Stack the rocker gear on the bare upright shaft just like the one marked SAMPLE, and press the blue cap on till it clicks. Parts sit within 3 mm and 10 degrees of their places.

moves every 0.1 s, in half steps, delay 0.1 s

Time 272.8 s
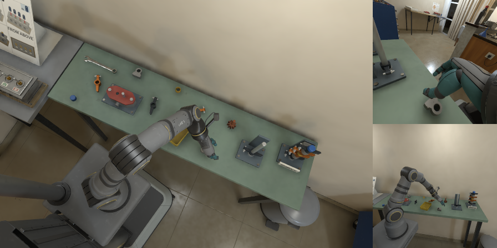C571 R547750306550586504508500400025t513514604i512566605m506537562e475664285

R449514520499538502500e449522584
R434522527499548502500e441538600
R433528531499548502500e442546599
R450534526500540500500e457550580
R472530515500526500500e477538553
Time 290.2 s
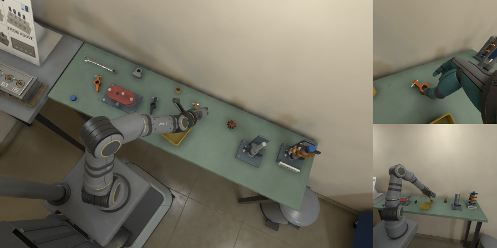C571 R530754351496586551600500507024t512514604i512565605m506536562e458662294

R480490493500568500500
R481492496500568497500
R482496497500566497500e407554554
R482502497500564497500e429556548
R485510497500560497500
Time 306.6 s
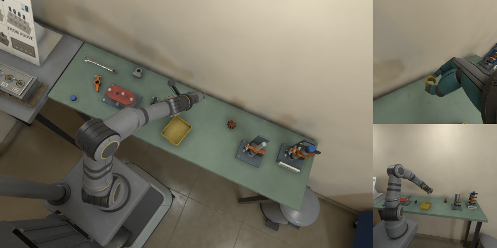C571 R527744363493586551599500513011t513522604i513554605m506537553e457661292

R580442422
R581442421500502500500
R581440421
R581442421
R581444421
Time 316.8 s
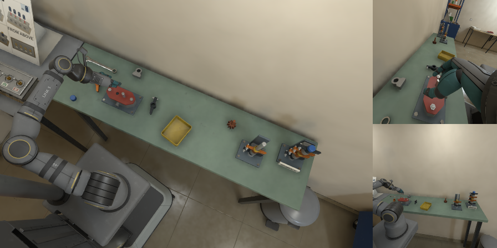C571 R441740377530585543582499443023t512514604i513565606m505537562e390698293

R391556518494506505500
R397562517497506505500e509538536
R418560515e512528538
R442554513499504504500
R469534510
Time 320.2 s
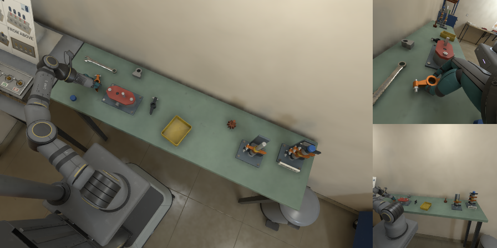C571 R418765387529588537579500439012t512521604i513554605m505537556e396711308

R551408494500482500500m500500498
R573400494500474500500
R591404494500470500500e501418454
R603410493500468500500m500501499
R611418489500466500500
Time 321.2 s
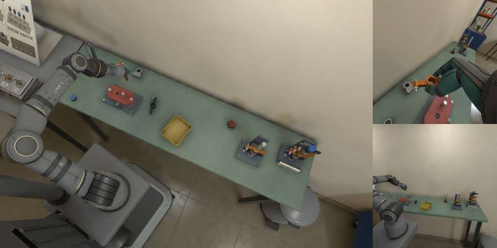C571 R457730382510588546597500477012t512521604i513554605m505538553e400680291

R624464451500474500500e566428463
R621470444501474498500e570434461
R621476441501476498500e574440462
R620480438501478498500e580448461
R620484436500480500500
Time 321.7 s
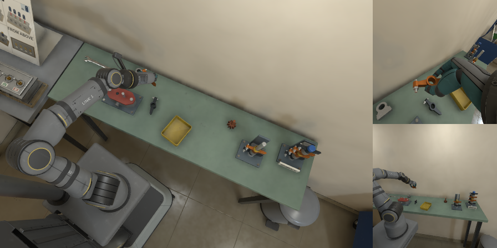C571 R483722371501588547600500498012t512521604i513554605m505538553e415664283

R619486433500482500500
R618488432498482499500
R618488432498484499500
R619490430500484500500
R619492430500484500500
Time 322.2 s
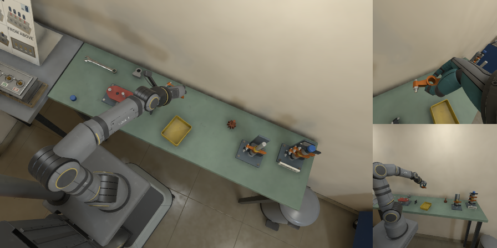C571 R509719356494588546599500512012t512521604i513554605m505538553e435655274

R618492427501484498500
R618492427500486497500
R617490426500486497500
R616492428498486499500
R616490428500486500500
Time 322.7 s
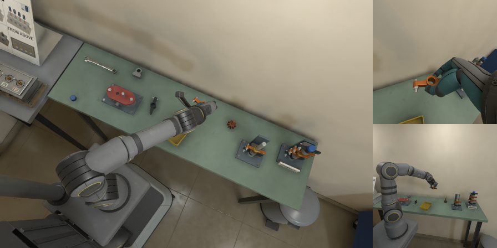C571 R534718340488588546597500524012t512521604i513554605m505538553e450654270

R617492429500486500500
R617492429501486498500
R616494428501486498500
R614496429501486498500e598540479
R614498429500486500500
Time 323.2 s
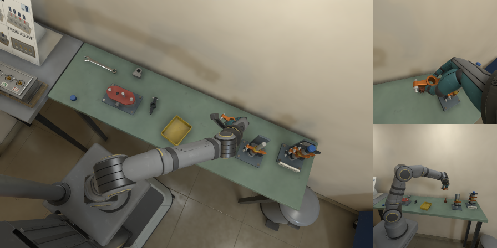C571 R560716324483588544594500535012t512521604i513554605m505538553e469658270

R616500431500486500500
R614504434501488498500
R607508439500488497500
R584516455500492497500
R557522472500494497500
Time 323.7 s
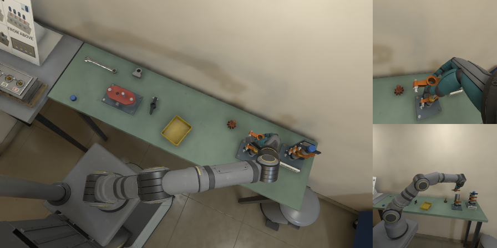C571 R585717309478588542589501545012t512521604i513554605m505538553e493674266

R527516490
R511508498
R503500500500500500500
hold
hold
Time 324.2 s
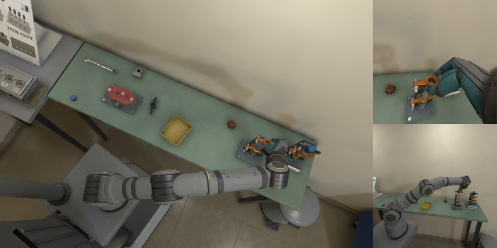C571 R590720307478588541589500546012t512521604i513554605m505538553e500683265

hold
hold
hold
R499498502
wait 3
R500504503500496500500
R499510504500492500500
R499514504
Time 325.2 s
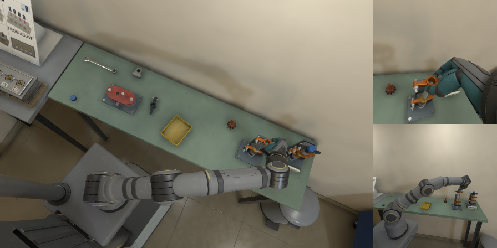C571 R590720307478588541588500547012t512521604i513554605m505538553e501683265

R499514502
R500512500
R500512500
R499516502
R499522502
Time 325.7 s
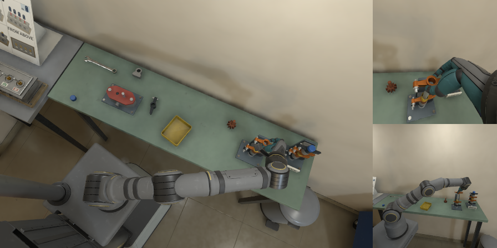C571 R590723307477588541587500550012t512521604i513554605m505538553e502685265

R500530500
R500542500
R502552501
R499558502
R500552500
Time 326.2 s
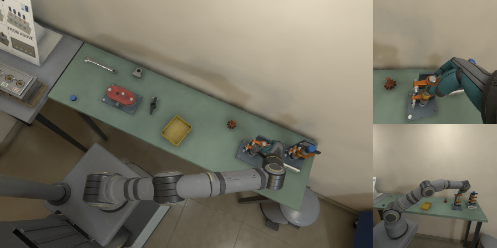C571 R590731307477588541587500550012t512521604i513554605m505538553e502685264

R500540500
R500524500
R500514500
R499510502
R499508502
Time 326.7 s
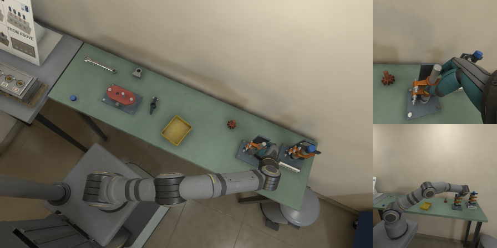C571 R590739307477588541587500550012t512521604i513554605m505538553e503687264

hold
R500502500
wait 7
R500502500t500509498i501493498
Rt499500500i500499500
Rt500499500i500501500
Rt500498500i500501500
Rt500498500i500502500
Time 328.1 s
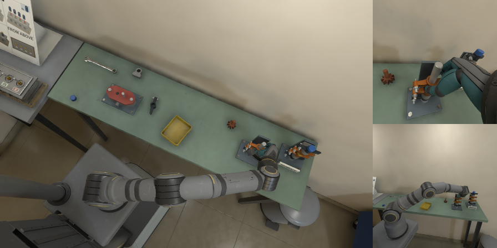C571 R590741307477588541587500549014t512520604i512556605m505538553e503687264

Rt500497500i500502500
Rt500496500i500506500m500499503
Rt500498500m500499506
Rm500499506
Rm500500505
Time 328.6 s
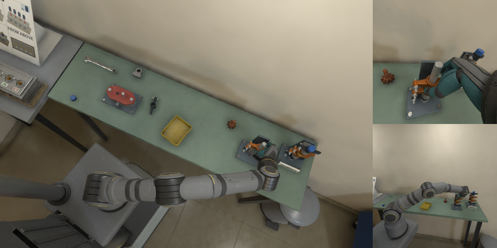C571 R590741307477588541587500549021t512516604i512562605m505536557e503687263

R501490498m500500504
R503478495
R511462481t500497500i500503500
R520452462
R519444452500508500500
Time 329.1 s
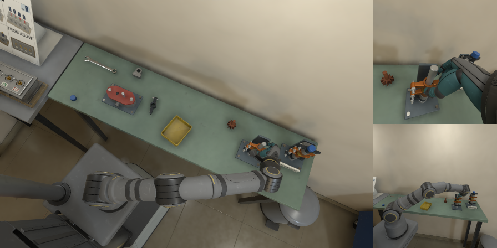C571 R591736305477588541587500549023t512515604i512564605m505536562e503687263

R507442459500516500500
R489438475500526500500
R467432491502534501500t501500500
R444432509502538501500
R423438529500534500500
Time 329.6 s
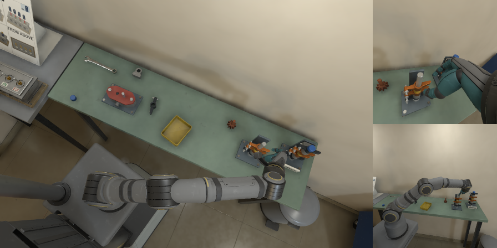C571 R590723299484588545594500534025t512513604i512566605m505536562e498680262

R406456549500522500500
R399478563
R396498573502496501500
R398514577499486502500
R400524581499478502500
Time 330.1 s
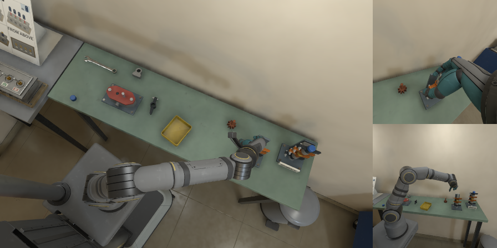C571 R569716311490588547597499523025t513513604i512566605m505536562e476661266

R402532582499474502500
R405536582502474501500
R406538580502478501500
R406540580500482503500
R406540580499484502500
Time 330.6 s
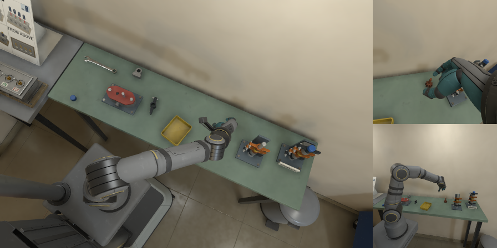C571 R547724329481588545592499540025t513513604i512566605m505536562e465657269

R405540582
R404540579
R404538579502502501500
R403538578502508501500
R416532565502512501500
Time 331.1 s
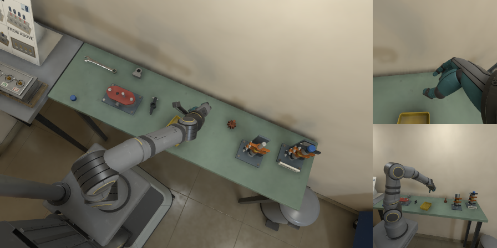C571 R525732347479587544590500544025t513513604i512566605m505536562e458655271

R439522547500510500500
R462514529500508500500
R475510521500508500500
R477510518500508500500
R476508520500508500500
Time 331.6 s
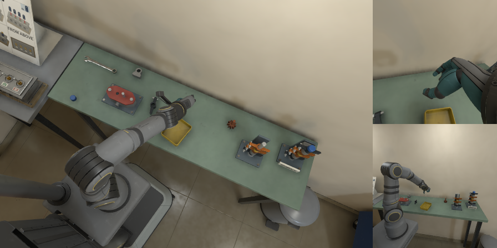C571 R514737356482587545593500537025t513513604i512566605m505536562e455655273

R476508520500506500500
R475508521499508502500
R474510519499508502500e488500516
R473510520499510502500e481504516
R474508519498510499500e476514510
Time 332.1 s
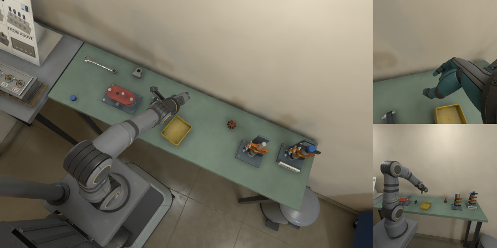C571 R508740360483587546594501533025t513513604i512566605m505536562e454654276

R476498520501512498500
R479502519501512498500
R478506521501510498500
R477506518501510498500
R477506518500510500500
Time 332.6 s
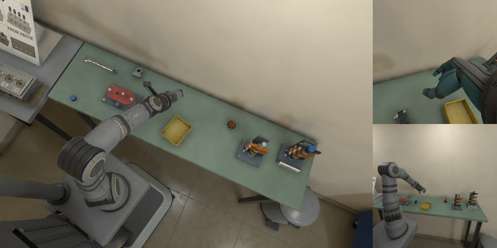C571 R503741364487587547597500525025t513513604i512566605m505536562e450655279

R477506518500510500500
R457514533500518500500
R430522553500530500500
R410526568500540500500
R403528571500544500500
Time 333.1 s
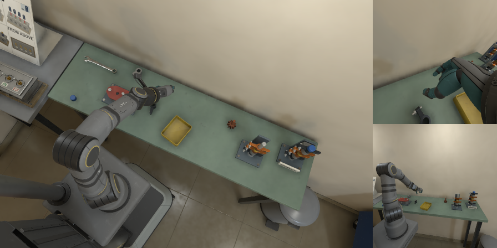C571 R493744371495587549599500511025t513513604i512566605m505536562e445657284

R401530569502546501500
R401532569502546501500
R402536572500544500500
R402538572500542500500
R417542564500534500500
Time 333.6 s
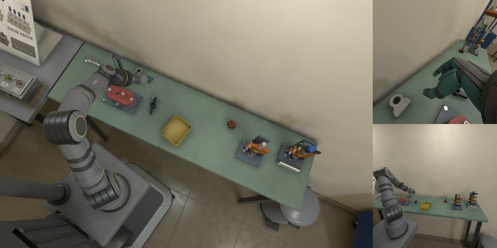C571 R471751387512587548597500476025t513513604i512566605m505536562e433667302

R438544552502526501500
R465532532502516501500
R486516517
hold
hold
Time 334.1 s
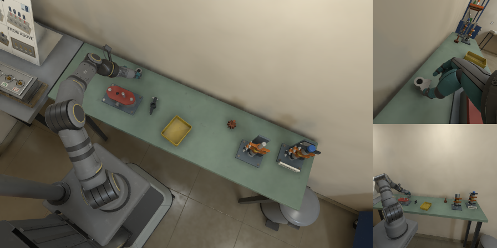C571 R461758396519587546592500460025t513513604i512566605m505536562e426680314

hold
hold
hold
R504498498
R504496498
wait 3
